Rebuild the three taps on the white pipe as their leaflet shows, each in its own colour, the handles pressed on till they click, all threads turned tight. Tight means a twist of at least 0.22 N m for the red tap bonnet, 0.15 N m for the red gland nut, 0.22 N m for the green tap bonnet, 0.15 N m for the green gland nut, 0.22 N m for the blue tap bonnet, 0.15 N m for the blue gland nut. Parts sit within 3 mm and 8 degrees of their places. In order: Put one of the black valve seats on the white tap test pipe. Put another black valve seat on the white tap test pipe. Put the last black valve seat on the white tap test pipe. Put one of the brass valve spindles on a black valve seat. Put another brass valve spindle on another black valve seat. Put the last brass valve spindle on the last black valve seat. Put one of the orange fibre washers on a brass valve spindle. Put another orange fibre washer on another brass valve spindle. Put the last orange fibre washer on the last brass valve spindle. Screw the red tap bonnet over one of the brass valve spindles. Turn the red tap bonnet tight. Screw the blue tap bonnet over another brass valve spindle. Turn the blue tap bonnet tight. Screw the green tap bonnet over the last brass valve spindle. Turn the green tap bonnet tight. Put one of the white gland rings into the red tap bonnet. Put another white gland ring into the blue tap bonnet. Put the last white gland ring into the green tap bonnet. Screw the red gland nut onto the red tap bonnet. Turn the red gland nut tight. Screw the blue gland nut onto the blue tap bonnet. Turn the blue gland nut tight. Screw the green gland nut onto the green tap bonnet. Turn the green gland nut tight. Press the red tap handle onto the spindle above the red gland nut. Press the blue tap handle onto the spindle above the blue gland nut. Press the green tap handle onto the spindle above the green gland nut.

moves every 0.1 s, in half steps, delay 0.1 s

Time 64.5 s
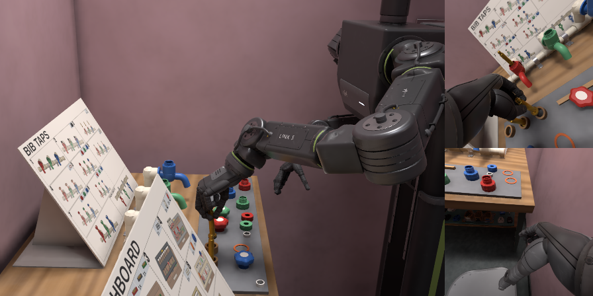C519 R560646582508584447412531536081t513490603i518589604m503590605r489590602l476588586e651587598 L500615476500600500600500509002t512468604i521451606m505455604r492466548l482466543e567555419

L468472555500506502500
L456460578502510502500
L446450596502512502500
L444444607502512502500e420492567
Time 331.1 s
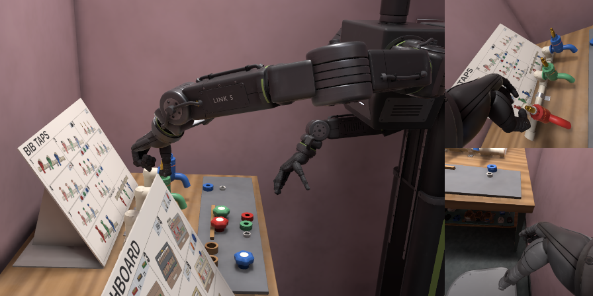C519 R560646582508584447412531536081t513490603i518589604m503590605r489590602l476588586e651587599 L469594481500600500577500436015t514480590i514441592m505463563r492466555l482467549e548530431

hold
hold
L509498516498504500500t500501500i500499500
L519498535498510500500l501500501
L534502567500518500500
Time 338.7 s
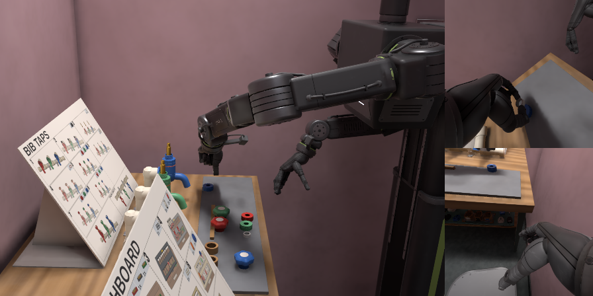C519 R560647582508584447412531536081t513490603i518589604m503590605r489590602l476588586e651587599 L499624558500600500512500401006t515475590i516450591m505462553r491465547l482465543e530551474

L429404469500468500500e495436485
L427406470500468500500
L422408469500468500500
L420414469500468500500
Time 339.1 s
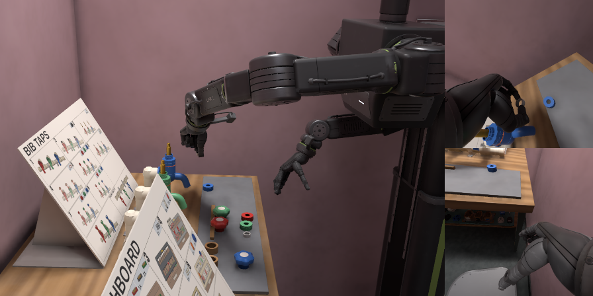C519 R560647582508584447412531536081t513490603i518589604m503590605r489590602l476588586e651586599 L487608553501600500530500405006t515475590i516450591m505462553r491465547l482465543e529540471

L420426469500468502500
L425440470500472502500
L436464474500476502500
L453484479500484500500
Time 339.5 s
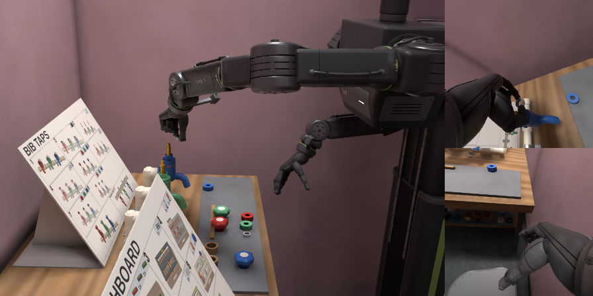C519 R560647582508584447412531536081t513490603i518589604m503590605r489590602l476588586e651586599 L474597548500600500546500411006t515475590i516450591m505462553r491465547l482465543e528535471

L473498487500490500500
hold
hold
hold
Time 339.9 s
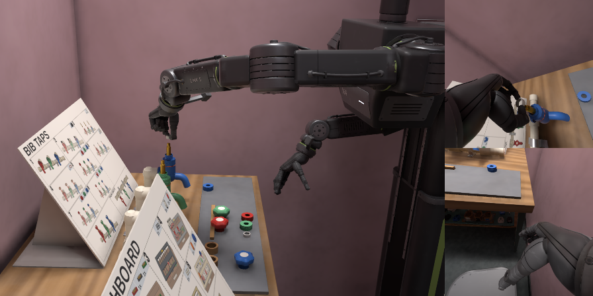C519 R560646582508584447412531536081t513490603i518589604m503590605r489590602l476588586e651586599 L469596546501600500551500414006t515475590i516450591m505462553r491465547l482465543e528535472

hold
L502512500
L502526498e499508504
L502540498
L502546498
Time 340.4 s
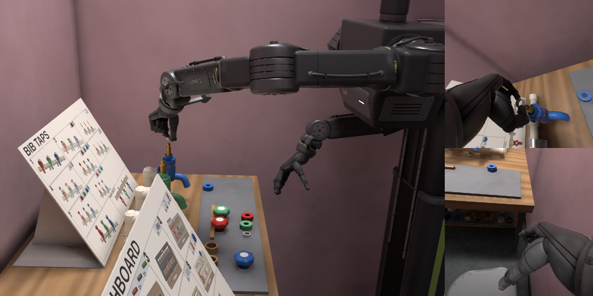C519 R560646582508584447412531536081t513490603i518589604m503590605r489590602l476588586e651586599 L469598546501600500551500414006t515475590i516450591m505462553r491465547l482465543e528536473

L502542500
L504534499t500497499i500504498
L504520499t500499500i500501500
Lt500501500i500499500
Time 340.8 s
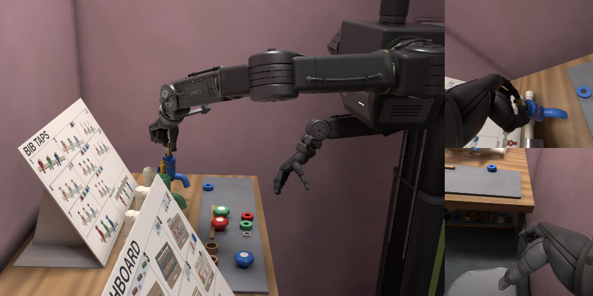C519 R560646582508584447412531536081t513490603i518589604m503590605r489590602l476588586e651587599 L469605546501600500551500414006t515475590i516450591m505462553r491465547l482465543e528540474

Lt500501500
Lt500502500i500498500
Lt500503500i500498500
Lt499506501i499493500m500500502r500500501l500501501
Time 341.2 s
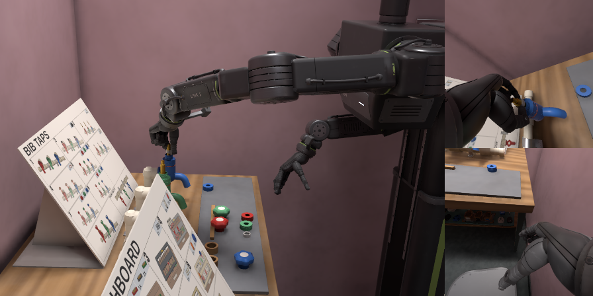C519 R560646582508584447412531536081t513490603i518589604m503590605r489590602l476588586e651587599 L469606546500600500551500414008t515476591i515448592m505462553r491465547l482465543e528540474

Lt499504500r500501504
L502496500t499501500m500501507r500501503l500502504
L502484500r500501505
L502470500m500500509
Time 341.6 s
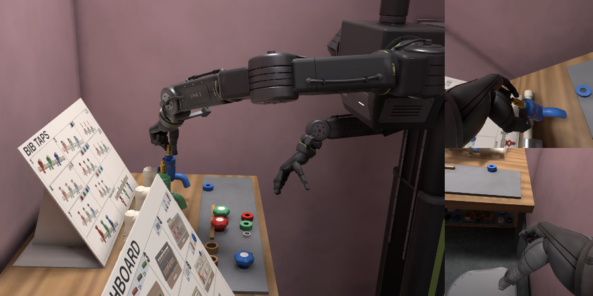C519 R560646582508584447412531536081t513490603i518589604m503590605r489590602l476588586e651587599 L469606546501600500551500414016t514481591i515441592m505463555r492465550l482466544e528540474

L502450500m500500507r500501504
L502438500m500500503r500500502l501500501
L504440499m500500499r500500502l501500501
L502454500l501500501
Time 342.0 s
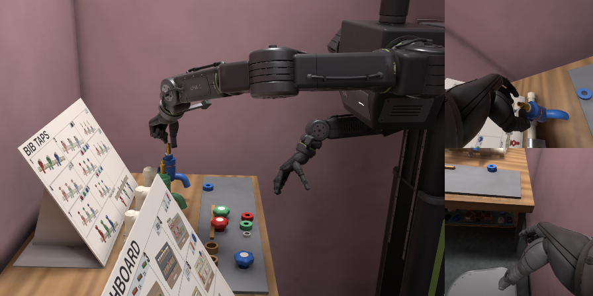C519 R560646582508584447412531536081t513490603i518589604m503590605r489590602l476588586e651587599 L469600546500600500551500414015t514480591i515441592m505463564r492466554l482467547e528537473

L502472500l500500501
L502486500l500500501
Ll500500502
hold
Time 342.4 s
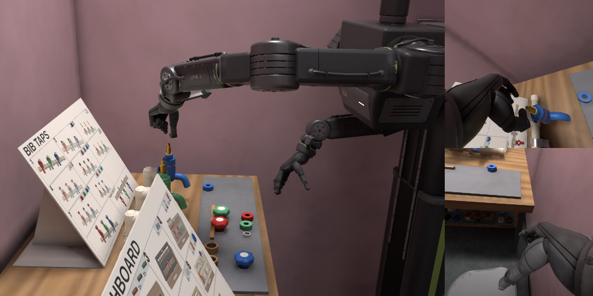C519 R560646582508584447412531536081t513490603i518589604m503590605r489590602l476588586e651587599 L469594546500600500551500414015t514480591i515441592m505463562r492466555l482467548e528534472

hold
L511498485t500501500i499499500e502486487
L522500469500496500500e509476464
L542510443500494502500
L560522423500490500500
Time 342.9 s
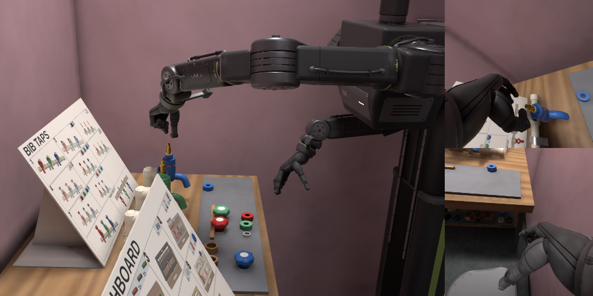C519 R560646582508584446412531536081t513490603i518589604m503590605r489590602l476588586e651587599 L470594544500600500551500414016t514480591i514440592m505463562r492466555l482467550e529532470

L575536407500490500500
L584546402500488498500
L588556401500488498500
L591558404500488498500
